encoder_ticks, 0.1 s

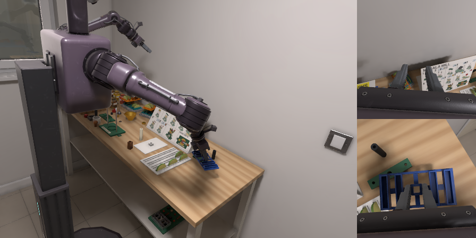R joints 60 56 -85 93 -53 -37 137, 539 -307 101, 39 -16 -91, -37 -93 0, 22. L joints 109 76 -83 98 -63 3 98, 618 364 526, 75 -23 -62, -30 -96 0, 37. Torso joints 930. Base. Camera -251 -905 721, 63 66 -40, 75 -65 10
2728,2683,1078,3111,1450,1622,3608,22,3287,2915,1103,3158,1335,2078,3160,37,930,0,0,2048

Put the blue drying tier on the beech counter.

2729,2681,1078,3109,1450,1622,3608,17,3287,2914,1102,3156,1336,2077,3159,37,930,-29,47,1987
